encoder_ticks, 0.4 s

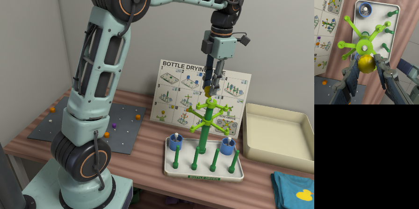R joints 28 16 -7 86 2 78 -160, 426 -267 333, -1 0 -100, -82 -57 1, 32. Torso joints 341. Base. Camera -325 -262 747, 80 19 -57, 27 -96 5
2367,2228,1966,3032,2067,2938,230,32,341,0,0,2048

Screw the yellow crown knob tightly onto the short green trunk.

2371,2260,1956,3019,2076,2914,215,0,340,0,0,2048
